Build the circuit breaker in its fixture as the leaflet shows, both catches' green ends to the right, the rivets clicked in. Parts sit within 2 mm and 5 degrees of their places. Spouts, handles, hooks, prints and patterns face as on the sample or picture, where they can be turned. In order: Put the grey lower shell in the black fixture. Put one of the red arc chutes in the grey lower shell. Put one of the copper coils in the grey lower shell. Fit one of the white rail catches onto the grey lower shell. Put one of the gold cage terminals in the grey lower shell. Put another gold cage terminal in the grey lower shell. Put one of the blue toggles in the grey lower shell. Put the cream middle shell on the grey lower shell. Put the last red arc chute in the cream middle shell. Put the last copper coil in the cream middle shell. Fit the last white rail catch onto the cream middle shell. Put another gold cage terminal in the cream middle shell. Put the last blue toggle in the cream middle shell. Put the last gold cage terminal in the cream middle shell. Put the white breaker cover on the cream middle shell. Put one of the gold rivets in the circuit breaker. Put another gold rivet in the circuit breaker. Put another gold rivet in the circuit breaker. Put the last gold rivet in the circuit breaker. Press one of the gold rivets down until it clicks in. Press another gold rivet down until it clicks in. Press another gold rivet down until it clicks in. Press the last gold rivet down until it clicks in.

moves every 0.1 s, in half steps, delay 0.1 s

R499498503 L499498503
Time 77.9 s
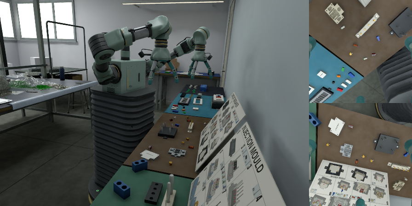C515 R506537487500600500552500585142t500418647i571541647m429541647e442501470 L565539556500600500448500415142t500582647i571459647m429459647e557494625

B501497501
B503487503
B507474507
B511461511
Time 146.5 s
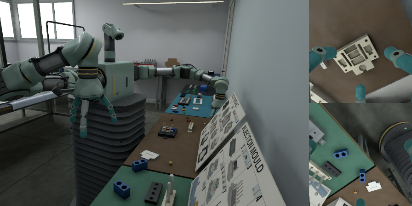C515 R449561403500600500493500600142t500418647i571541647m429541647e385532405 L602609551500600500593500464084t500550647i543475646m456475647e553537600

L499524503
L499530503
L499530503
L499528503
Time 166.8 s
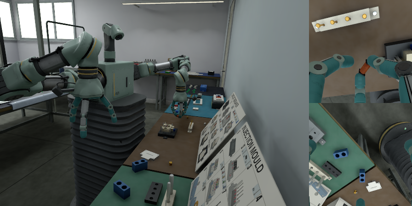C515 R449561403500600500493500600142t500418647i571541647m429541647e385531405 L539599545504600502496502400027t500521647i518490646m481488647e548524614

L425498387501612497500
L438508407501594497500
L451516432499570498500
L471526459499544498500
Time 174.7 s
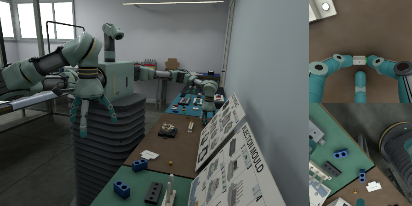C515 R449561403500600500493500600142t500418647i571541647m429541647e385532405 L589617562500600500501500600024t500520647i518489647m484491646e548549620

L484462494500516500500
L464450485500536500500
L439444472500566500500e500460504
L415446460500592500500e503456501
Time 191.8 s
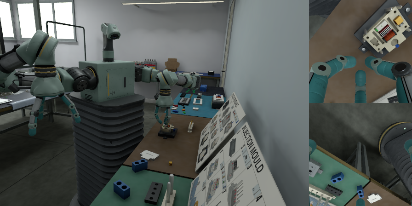C515 R416561404500600500515500599142t500418647i571541647m429541647e354531420 L515596508501600501550499586018t500517647i515492647m486492647e559548561

L520476520500506500500
L553472545498518501500
L585474569496534500500
L617484589494550502500
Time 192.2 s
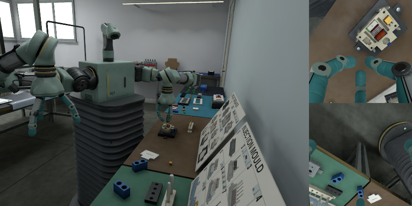C515 R416561404500600500515500599142t500418647i571541647m429541647e354531420 L519593511501600500555499584018t500517647i515492647m486492647e560546564

L633492600494560502500
L644502602496566500500
L648508600494570499500
L652514595493570497500
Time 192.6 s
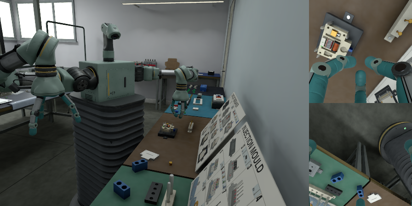C515 R417561404500600500515500599142t500418647i571541647m429541647e354531420 L541592526500600497578502562018t500517647i515492647m486492647e561542592

L653518589493568497500
L657524582492566495500
L660528575493562497500
L666532562495556496500
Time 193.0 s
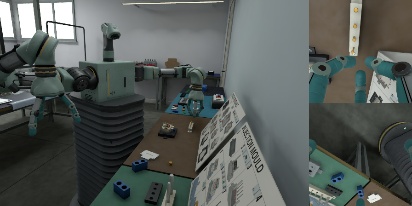C515 R416561404500600500515500599142t500418647i571541647m429541647e354531420 L565596540499600493596503529018t500517647i515492647m486492647e557540612

L667536545495548496500
L667540519497534495500
L659544488498522497500
L641546449
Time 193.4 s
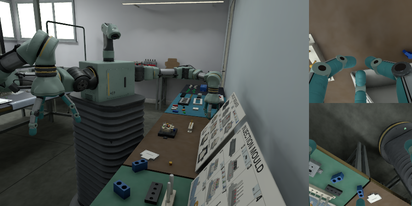C515 R417561404500600500515500599142t500418647i571541647m429541647e354531420 L592602547498600491600503505018t500517647i515492647m486492647e556541613

L614542419
L578534411
L544522421
L518510450
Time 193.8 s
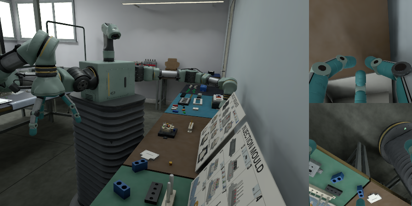C515 R417561404500600500515500599142t500418647i571541647m429541647e354531420 L611609536497600491600503502018t500517647i515492647m486492647e561544592

L504502473
hold
hold
hold
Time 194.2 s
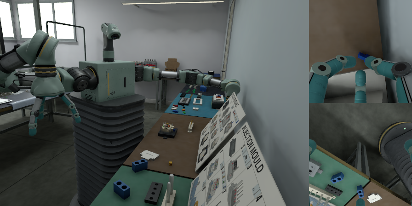C515 R416561404500600500515500599142t500418647i571541647m429541647e354532420 L612610531498600491600502502018t500517647i515492647m486492647e561545584

hold
hold
hold
L496498500
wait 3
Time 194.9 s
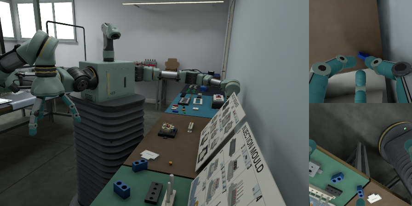C515 R417561404500600500515500599142t500418647i571541647m429541647e354531420 L612610531498600491600502502018t500517647i515492647m486492647e561545584

L498508504
L498518504499500498500
L499528506
L500530504
L500528504
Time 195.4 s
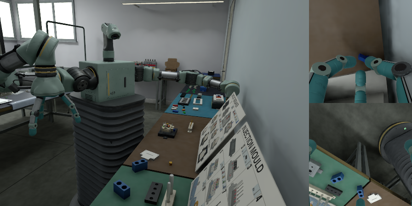C515 R417561404500600500515500599142t500418647i571541647m429541647e354531420 L612612531499600491600501502018t500517647i515492647m486492647e561547584

L499524503
L498516501
hold
hold
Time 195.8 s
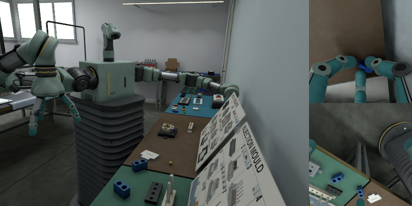C515 R417561404500600500515500599142t500418647i571541647m429541647e354531420 L613617531499600491600501502018t500517647i515492647m486492647e561549584

hold
hold
Lt500494500i495502500m505502500
hold
Lt500494500i495502500m505502500
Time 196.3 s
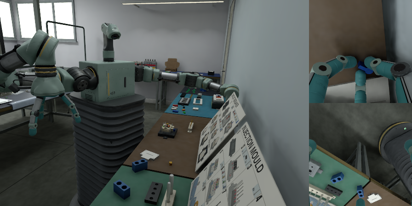C515 R417561404500600500515500599142t500418647i571541647m429541647e354531420 L612617531499600491600501502013t500514647i513493647m487493647e561549584

Lt500494500i495503500m505503500
Lt500499500i495503500m501501500
Lt500500499i497502499
Lt500495497i496503496m506504496
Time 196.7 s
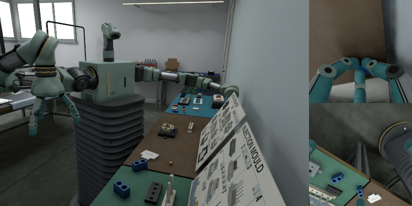C515 R417561404500600500515500599142t500418647i571541647m429541647e354531420 L612617531499600491600501502007t500511648i509495648m490493648e561549584

Li496502497
L497494507i497502498
L495486515
L483476540m505504497
